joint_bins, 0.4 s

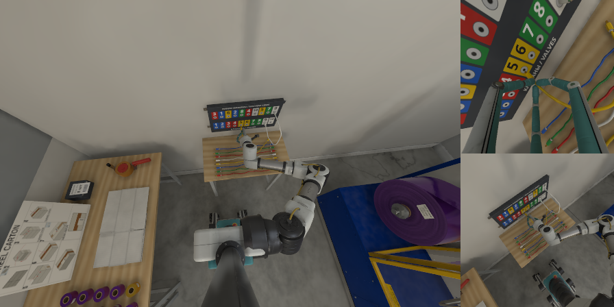R joints 58 48 -89 115 4 -67 -92, 681 -153 171, 81 1 -58, -58 0 -81, 4, tips 0 -12 200, 6 0 196, -7 0 196. Torso joints 433. Base. Camera 45 -13 1137, 44 -4 -90, -9 -100 0

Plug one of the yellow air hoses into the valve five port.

129 127 129 124 130 131 127 15 128 128 128 128 128 128 128 128 128 128 128 128 128
